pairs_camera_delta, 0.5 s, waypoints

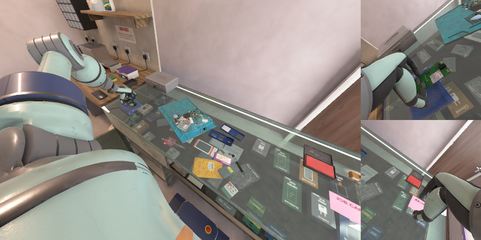R 502 221 271, 0 70 72, 61 -57 56, 22, tips 15 21 124, 15 73 126, 6 43 74, -10 40 66. L -344 -121 826, 0 70 71, -68 52 -51, 22, tips 17 -21 107, 17 -70 108, 7 -44 65, -10 -42 57. Camera 566, -1 -69 -72

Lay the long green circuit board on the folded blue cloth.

R: position x=-1 y=+0 z=+0 grip=-1 thumb thumb_x=+0 thumb_y=-1 thumb_z=+0 index index_x=+0 index_y=-1 index_z=+0 middle middle_x=+0 middle_y=+1 middle_z=+0 ring ring_x=+0 ring_y=-1 ring_z=+0 | L: position x=-9 y=-7 z=+2 rotation rx=+0.7 ry=-0.3 rz=+0.0 grip=-15 thumb thumb_x=+0 thumb_y=-3 thumb_z=-1 index index_x=+1 index_y=+5 index_z=-1 middle middle_x=+0 middle_y=+0 middle_z=+0 ring ring_x=+0 ring_y=+0 ring_z=+0
